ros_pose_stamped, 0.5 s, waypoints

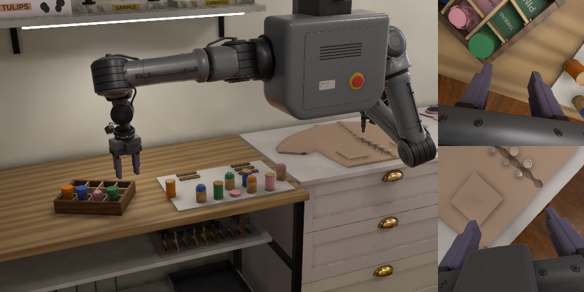R 307 -470 149, 36 -31 -88, -64 -77 0, 94. L 338 514 134, 1 0 -100, 19 -98 0, 51. Camera -1267 833 812, 87 -35 -35, -38 -92 -2
right_pose: {position: {x: 0.3068, y: -0.4704, z: 0.1490}, orientation: {x: 0.911, y: -0.331, z: 0.231, w: 0.086}}
right_gripper: {position: 0.0940}
left_pose: {position: {x: 0.3376, y: 0.5140, z: 0.1342}, orientation: {x: -0.996, y: -0.093, z: -0.003, w: 0.001}}
left_gripper: {position: 0.0515}

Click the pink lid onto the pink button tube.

right_pose: {position: {x: 0.3067, y: -0.4705, z: 0.1490}, orientation: {x: 0.911, y: -0.331, z: 0.231, w: 0.085}}
left_pose: {position: {x: 0.3028, y: 0.3223, z: 0.1233}, orientation: {x: -0.986, y: 0.170, z: 0.001, w: 0.000}}
